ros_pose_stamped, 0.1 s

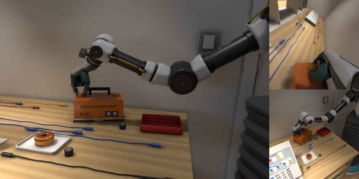R 635 -465 926, -1 0 -100, 84 -54 -1, 9, tips 16 30 124, 15 65 126, 7 44 69, -10 40 61, -21 40 55. Base. Camera 539 359 1138, -15 -96 -23, -99 15 3
pose: {position: {x: 0.6346, y: -0.4649, z: 0.9258}, orientation: {x: -0.878, y: -0.479, z: 0.004, w: 0.001}}
gripper: {position: 0.0093}
thumb: {thumb_x: 0.0157, thumb_y: 0.0303, thumb_z: 0.1240}
index: {index_x: 0.0153, index_y: 0.0652, index_z: 0.1257}
middle: {middle_x: 0.0067, middle_y: 0.0439, middle_z: 0.0689}
ring: {ring_x: -0.0096, ring_y: 0.0400, ring_z: 0.0608}
little: {little_x: -0.0212, little_y: 0.0398, little_z: 0.0550}
base: {forward: 0.0000, left: 0.0000, turn_left: 0.000}

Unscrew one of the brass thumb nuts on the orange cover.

pose: {position: {x: 0.6341, y: -0.4647, z: 0.9266}, orientation: {x: -0.733, y: -0.681, z: -0.002, w: 0.002}}
gripper: {position: 0.0000}
thumb: {thumb_x: 0.0166, thumb_y: 0.0480, thumb_z: 0.1181}
index: {index_x: 0.0187, index_y: 0.0438, index_z: 0.1182}
middle: {middle_x: 0.0067, middle_y: 0.0439, middle_z: 0.0669}
ring: {ring_x: -0.0096, ring_y: 0.0401, ring_z: 0.0587}
little: {little_x: -0.0209, little_y: 0.0397, little_z: 0.0538}
base: {forward: -0.0001, left: 0.0001, turn_left: 0.000}
